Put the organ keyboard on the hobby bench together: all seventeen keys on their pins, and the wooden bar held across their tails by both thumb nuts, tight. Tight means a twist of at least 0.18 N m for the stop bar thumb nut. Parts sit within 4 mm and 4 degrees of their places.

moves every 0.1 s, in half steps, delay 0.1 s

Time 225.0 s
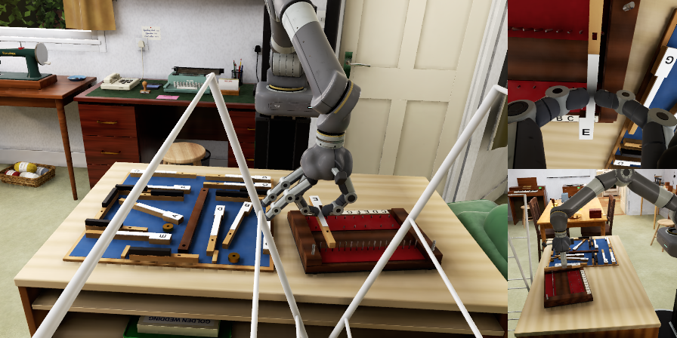C525 R545618460498600500400499490005t500484658i530626655m500512660r470626655e523505545

R504504502
hold
hold
hold
R498500499
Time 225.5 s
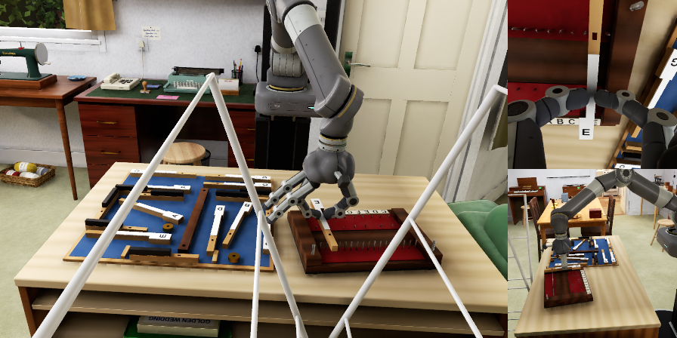C525 R546620460498600500401498490005t500484658i530626655m500512660r470626655e524505545

R498504499
R498510499500502500500
R500514500
R500518500
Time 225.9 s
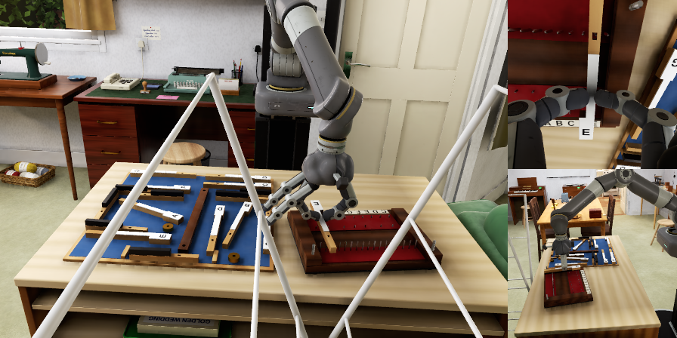C525 R546621460498600500400498491005t500484658i530626655m500512660r470626655e524506544

R500520500
R500518500
R502516501
R502514501
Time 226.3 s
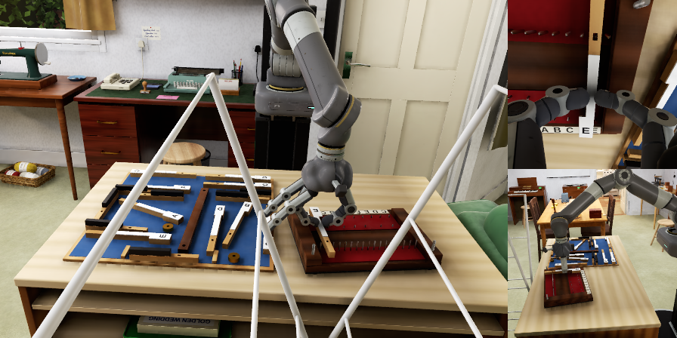C525 R546625460498600500400498491005t500484658i530626655m500512660r470626655e524508543

R502512501
hold
Ri500499501r500499501
hold
hold
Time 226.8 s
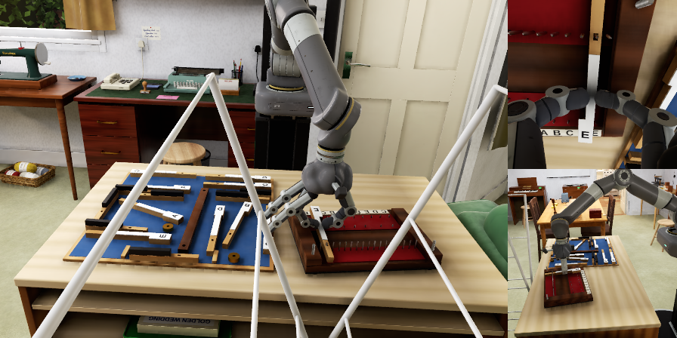C525 R546626460498600500400498491005t500484658i530625656m500513660r470625656e524508543

R500502500
R500494500
R500478500e493492506
R499464502
R499468502
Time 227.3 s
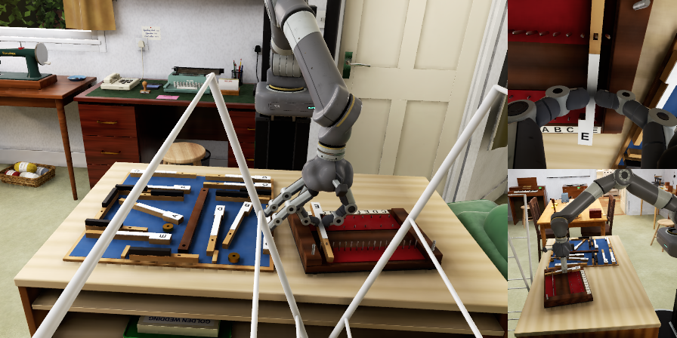C525 R546623459498600500400498491005t500484658i530625656m500512660r470625656e524508543

R501480503
hold
hold
hold
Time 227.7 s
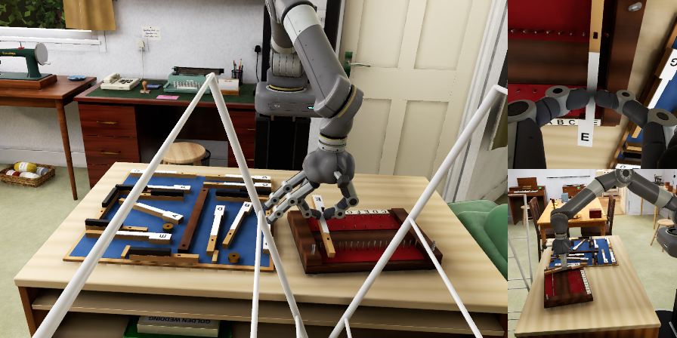C525 R546620459498600500400498491005t500484658i530625656m500512660r470625656e524505544

R499498502499500497500
R498498504493498497500
R498498504485498493500
R498498504482498492500
R498500504485498493500
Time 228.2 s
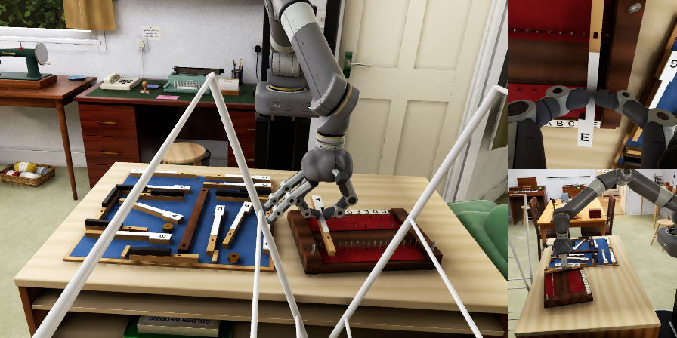C525 R546619460501600494401500490005t500484658i530625656m500512660r470625656e521502547

R501500503489498495500
hold
hold
hold
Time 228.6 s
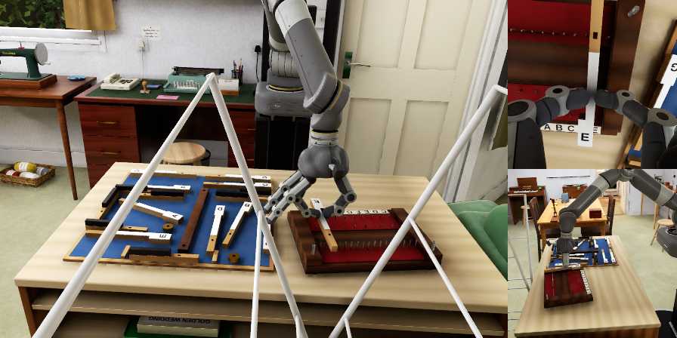C525 R546619460504599486401502488005t500484658i530625656m500512660r470625656e519499550

R498502499
R497504501499502497500
R497510501
R498514499
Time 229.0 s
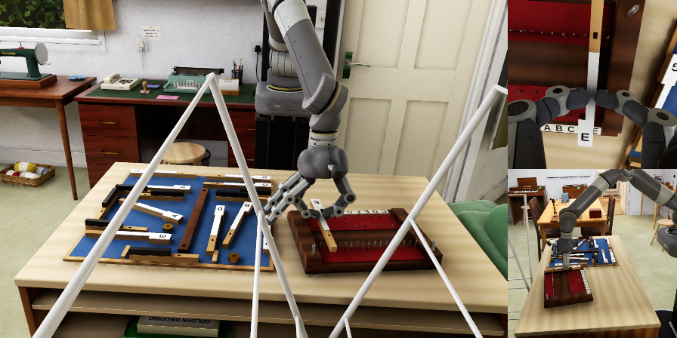C525 R546620460505599485401504489005t500484658i530625656m500512660r470625656e518499550

R500518500
R500518500
R500518500
R500518500
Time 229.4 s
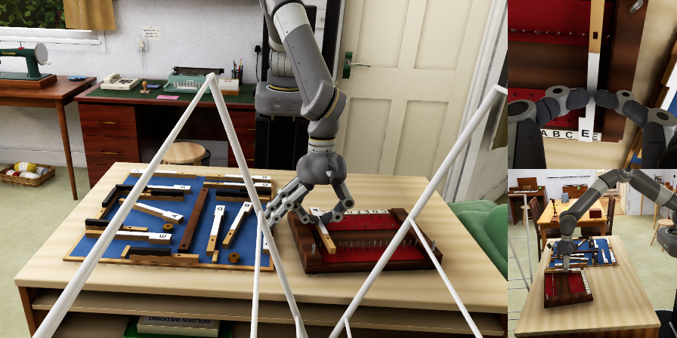C525 R545624460505599485401504489005t500484658i530625656m500512660r470625656e518501549

R502516501
R502512501
hold
hold
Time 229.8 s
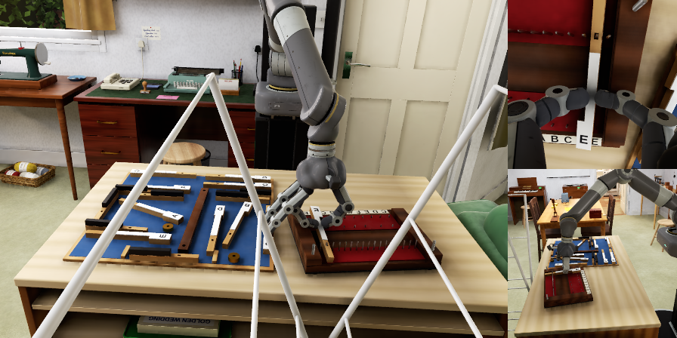C525 R546626460505599485401504489005t500484658i530625656m500512660r470625656e518502548

R499502502
R499494502
R500478500
R500462500
R500468500
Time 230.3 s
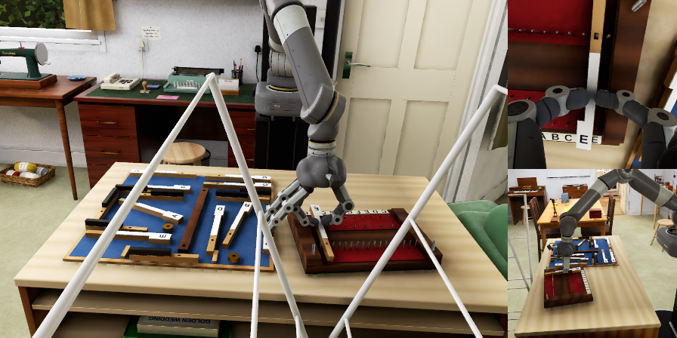C525 R546624460505599485401504489005t500484658i530625656m500512660r470625656e518501549

R500482500
R500492500
hold
hold
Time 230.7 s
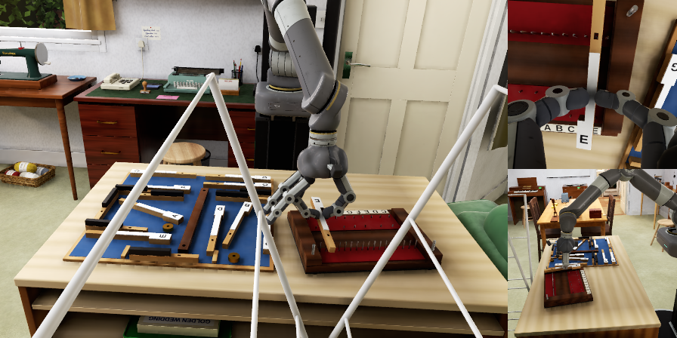C525 R546619460505599485401504489005t500484658i530625656m500512660r470625656e518498550

hold
R500502500496498494500e479502504
R500506500491496490500
R497510501495498491500
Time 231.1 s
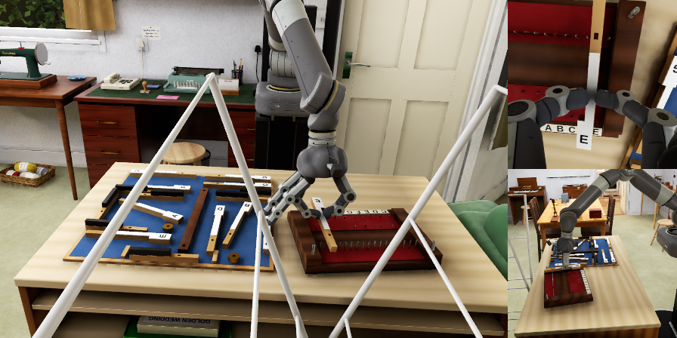C525 R546620460508598483401506488005t500484658i530625656m500512660r470625656e517499551

R500512500
R502518501
R500520500
R498518499
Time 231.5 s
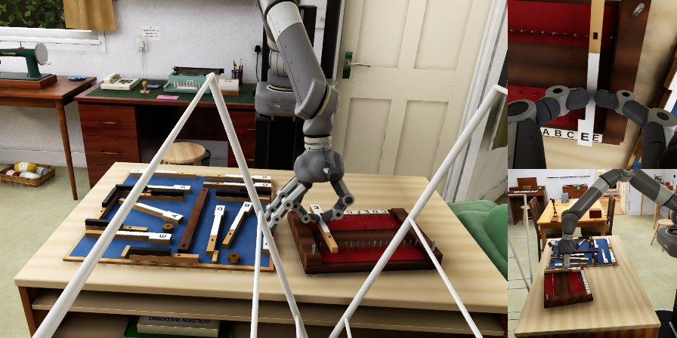C525 R546623460511598482401509488005t500484658i530625656m500512660r470625656e514500551

R500518500
R500520500
R502522501
hold
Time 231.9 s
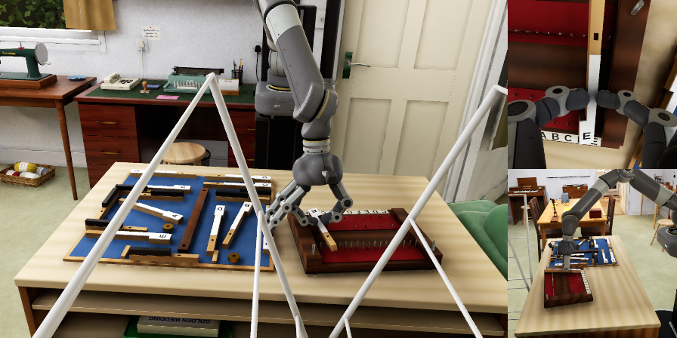C525 R545624460511598482401509488006t500484657i530625656m500514659r470625656e514501550

hold
R502510501
R502500501
R502478501
R500460500504500502500
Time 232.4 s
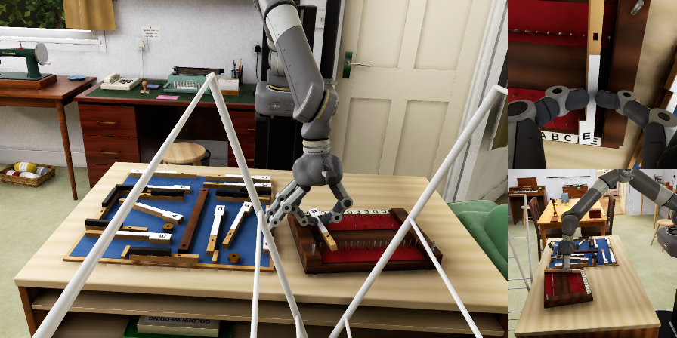C525 R545624460511598482401509488006t500484658i530625656m500513659r470625656e514501550

R495462498510500507500
R489480495516500509500
R487496494519502511500
R486498496521502512500
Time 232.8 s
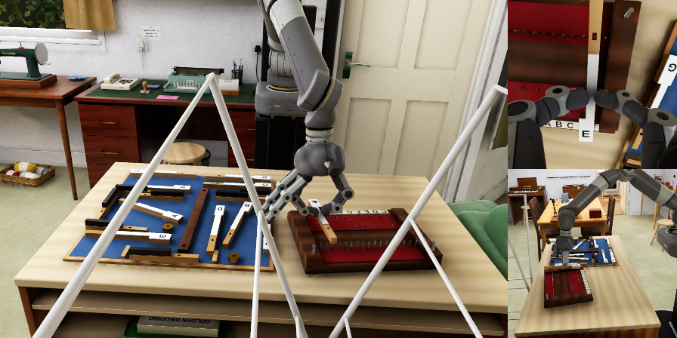C525 R544618460507599489401506488005t500484658i530625656m500512660r470625656e516500550

R492498499516502509500
R496500498506500505500
R497500501
R497498501502500501500
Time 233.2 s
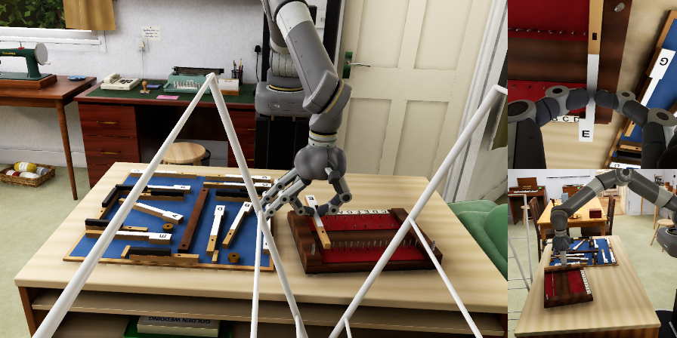C525 R542618459501600500401501490005t500484658i530625656m500512660r470625656e521505546

hold
hold
R500504500496500498500
R500506500493500497500
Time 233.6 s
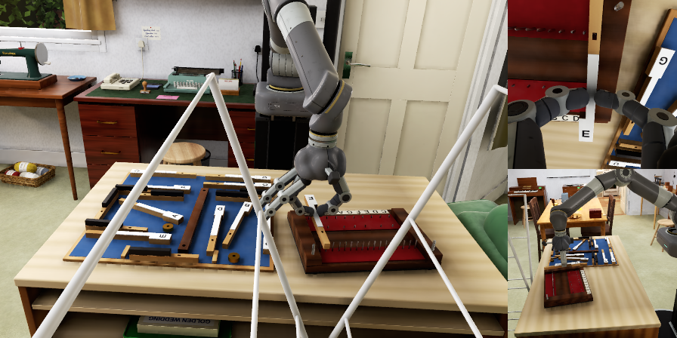C525 R542617459500600501401501490005t500484658i530625656m500512660r470625656e521505545

R500512500e486500502
R502518501
R500524500
R500524500
